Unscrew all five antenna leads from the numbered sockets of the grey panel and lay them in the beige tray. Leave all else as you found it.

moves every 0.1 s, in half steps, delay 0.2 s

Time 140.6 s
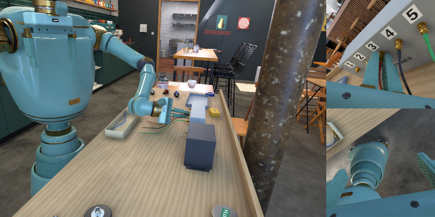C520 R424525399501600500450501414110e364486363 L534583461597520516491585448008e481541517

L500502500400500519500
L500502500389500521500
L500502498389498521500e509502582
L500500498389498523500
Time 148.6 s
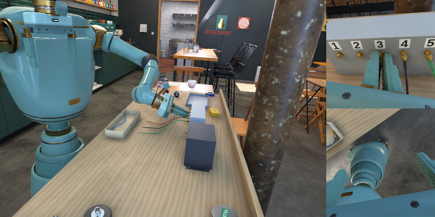C520 R423525399501600500450501414110e364486363 L534583460592537491482521404008e485539533

L498500498386498525500
L498498498397498523500
L498498500419498517500
L498498500444498513508e486524517
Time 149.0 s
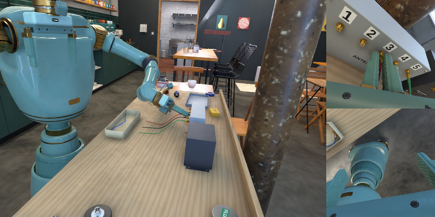C520 R423525400501600500450501414110e364485363 L534582460587530461485440421008e483543549

L498498500474498507500
L498500500493498503500
hold
L500500502508500500500
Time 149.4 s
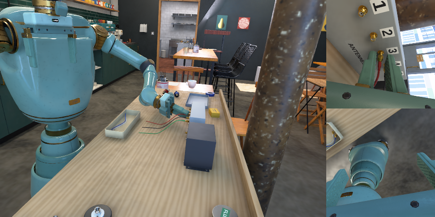C520 R424525399501600500450501414110e364486363 L534582459585518451491412454016e480548554

L500502502530500494500
L500500500558500488500
L500500500585500484500
L500500502604500481500e522462443
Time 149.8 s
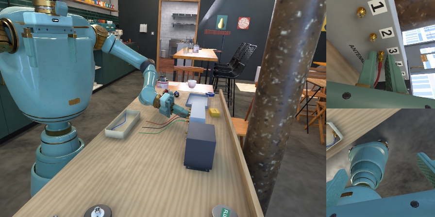C520 R424525399501600500450501414110e364486363 L534582460586521453490416446016e481547553

L499502504613498479500
L501500504613498479500
L499500504611498479500e502486416
L499496504613500479500
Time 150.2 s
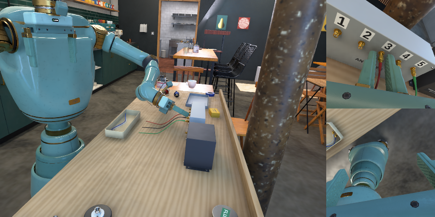C520 R424525399501600500450501414110e364485363 L534583460590537478483485403016e485540538

L500496502613500477500
L500496502605498480500
L498496502581498483500
L498496502555498489495
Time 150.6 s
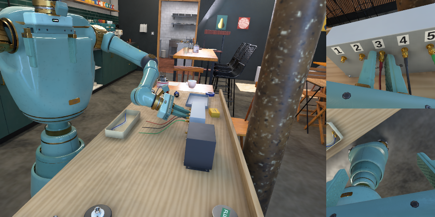C520 R424525399501600500450501414110e364485363 L534583461595532505485556419016e484539525

L500498502526500495500
L500500500507500497497
hold
L500498500498500500497
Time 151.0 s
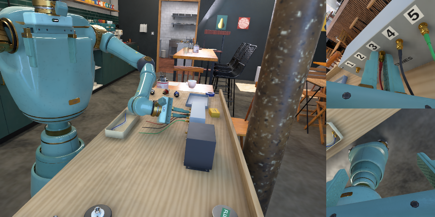C520 R424525399501600500450501414110e364485363 L533582461597519517491586451011e481541516

hold
L500498500491500502500
L500498500468500507500e511490517
L500500500440500512500
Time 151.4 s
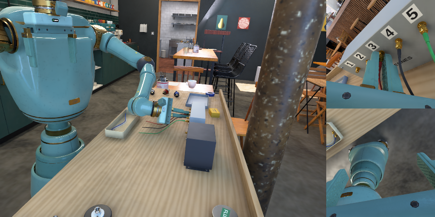C520 R424525399501600500450501414110e364486363 L533583461597519517491586450008e481541517

L500500500411500516500
L500502500391500520500
L500500500381500521500e516498587
L500500498380498523500
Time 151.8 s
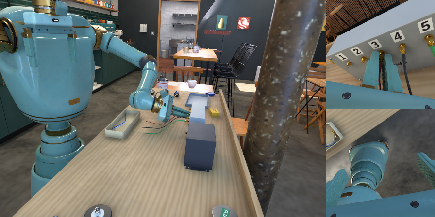C520 R424525399501600500450501414110e364486363 L533583460595531506486558420008e483539524

L500498498382498524500
L500498498382498524500
L500496498382498524500e478534565
L500496500393498522500
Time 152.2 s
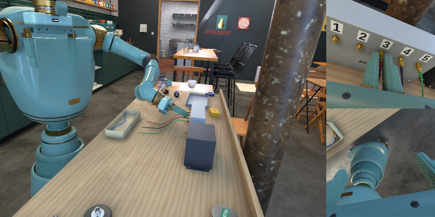C520 R423525400501600500450501414110e364486363 L534583460588535469483462409008e484542547

L500496500414498518500
L500496500442496512500
L498496500468496507500
L498498502487498503500
